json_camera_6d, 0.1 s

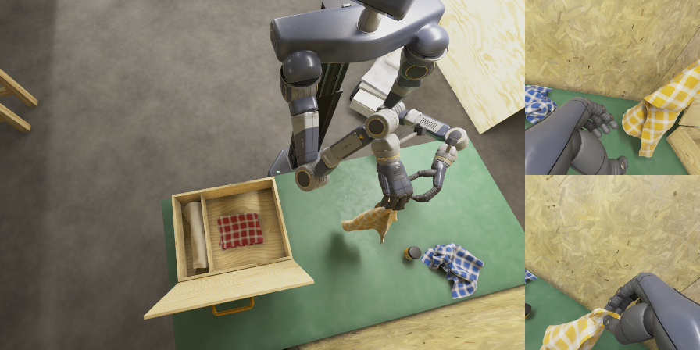R 382 74 821, 15 62 77, 25 73 -64, 0, tips 15 41 123, 20 57 126, 4 56 125, -13 50 122, -28 52 109. L 545 52 1036, -84 40 37, -25 -89 38, 43, tips 15 -18 124, 21 -75 126, 4 -76 125, -13 -76 122, -28 -78 109. Base. Camera 2060, 0 -39 -92
{"right": {"position": [0.382, 0.074, 0.821], "rotation": [0.958, -0.283, 0.046, 0.247, 0.729, -0.639], "gripper": 0.000, "thumb": [0.015, 0.041, 0.123], "index": [0.020, 0.057, 0.126], "middle": [0.004, 0.056, 0.125], "ring": [-0.013, 0.050, 0.122], "little": [-0.028, 0.052, 0.109]}, "left": {"position": [0.545, 0.052, 1.036], "rotation": [-0.480, -0.227, -0.847, -0.251, -0.890, 0.381], "gripper": 0.043, "thumb": [0.015, -0.018, 0.124], "index": [0.021, -0.075, 0.126], "middle": [0.004, -0.076, 0.125], "ring": [-0.013, -0.076, 0.122], "little": [-0.028, -0.078, 0.109]}, "base": [0.000, 0.000, 0.000]}

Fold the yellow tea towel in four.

{"right": {"position": [0.380, 0.068, 0.814], "rotation": [0.958, -0.284, 0.044, 0.244, 0.725, -0.644], "gripper": 0.000, "thumb": [0.017, 0.058, 0.116], "index": [0.020, 0.044, 0.121], "middle": [0.004, 0.052, 0.123], "ring": [-0.013, 0.051, 0.122], "little": [-0.028, 0.053, 0.109]}, "left": {"position": [0.543, 0.051, 1.038], "rotation": [-0.457, -0.231, -0.859, -0.251, -0.893, 0.374], "gripper": 0.043, "thumb": [0.015, -0.018, 0.124], "index": [0.021, -0.075, 0.126], "middle": [0.004, -0.075, 0.125], "ring": [-0.013, -0.076, 0.122], "little": [-0.028, -0.078, 0.109]}, "base": [0.000, 0.000, 0.000]}
